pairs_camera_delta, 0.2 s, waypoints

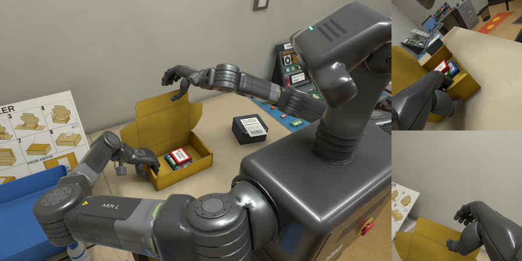R -88 -137 894, -60 51 61, -46 -85 25, 48, tips 15 15 125, 21 78 125, 4 78 125, -13 79 122, -28 81 109. L -168 165 972, 5 74 67, -90 32 -28, 4, tips 16 -38 123, 21 -57 125, 4 -57 125, -12 -55 121, -27 -55 109. Base. Camera 1566, 2 -76 -65

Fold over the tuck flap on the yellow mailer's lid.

R: position x=-5 y=+4 z=+5 grip=-9 thumb thumb_x=+0 thumb_y=+5 thumb_z=+0 index index_x=+0 index_y=-5 index_z=+0 middle middle_x=+0 middle_y=-5 middle_z=+0 ring ring_x=+0 ring_y=-5 ring_z=+0 little little_x=+0 little_y=-4 little_z=+0 | L: position x=+0 y=+0 z=+0 grip=-4 thumb thumb_x=+1 thumb_y=-28 thumb_z=-13 index index_x=-2 index_y=+23 index_z=-11 middle middle_x=+0 middle_y=+5 middle_z=-2 ring ring_x=+1 ring_y=+4 ring_z=-2 little little_x=+0 little_y=+1 little_z=+0 | base forward=+0 left=+0 turn_left=+0.0
